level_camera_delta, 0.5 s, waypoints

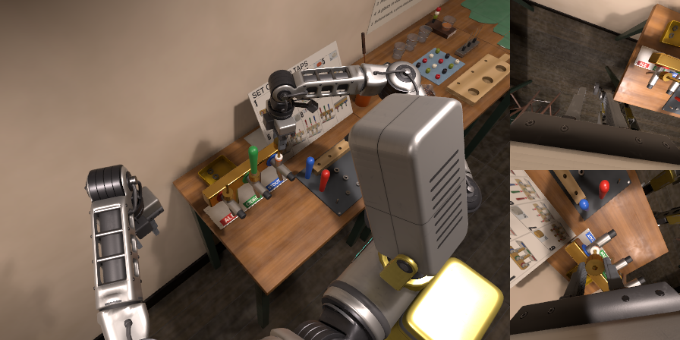R 51 796 650, 0 100 0, 30 0 -95, 32. L -255 700 311, 0 100 0, 72 0 70, 34. Base. Camera 1052, -2 82 57, 100 3 0

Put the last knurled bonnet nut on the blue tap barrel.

R500526499500500500468 L500500500 B500500500
